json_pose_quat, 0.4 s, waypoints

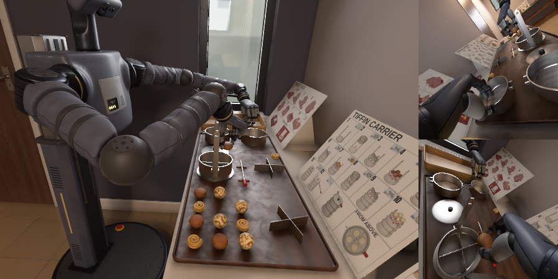R 520 26 131, -6 9 -99, 61 79 3, 21, tips 15 20 125, 15 70 126, 6 43 66, -10 41 59, -21 41 53. L 591 413 79, 17 -33 -93, -43 82 -38, 20, tips 15 -29 125, 24 -64 125, 6 -65 125, -10 -40 66, -21 -39 60. Base. Camera 574 -708 454, -15 91 -39, 98 18 3
{"right": {"position": [0.520, 0.026, 0.131], "rotation": [0.042, -0.319, -0.946, -0.033], "gripper": 0.021, "thumb": [0.015, 0.020, 0.125], "index": [0.015, 0.070, 0.126], "middle": [0.006, 0.043, 0.066], "ring": [-0.010, 0.041, 0.059], "little": [-0.021, 0.041, 0.053]}, "left": {"position": [0.591, 0.413, 0.079], "rotation": [0.045, -0.236, 0.952, -0.187], "gripper": 0.020, "thumb": [0.015, -0.029, 0.125], "index": [0.024, -0.064, 0.125], "middle": [0.006, -0.065, 0.125], "ring": [-0.010, -0.040, 0.066], "little": [-0.021, -0.039, 0.060]}, "base": [0.000, 0.000, 0.000]}

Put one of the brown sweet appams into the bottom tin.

{"right": {"position": [0.454, 0.048, 0.109], "rotation": [0.045, -0.317, -0.947, -0.034], "gripper": 0.007, "thumb": [0.016, 0.028, 0.124], "index": [0.016, 0.063, 0.125], "middle": [0.006, 0.043, 0.067]}, "left": {"position": [0.591, 0.413, 0.080], "rotation": [0.046, -0.241, 0.952, -0.185], "index": [0.024, -0.065, 0.125], "ring": [-0.010, -0.041, 0.065]}, "base": [0.000, 0.000, -0.001]}
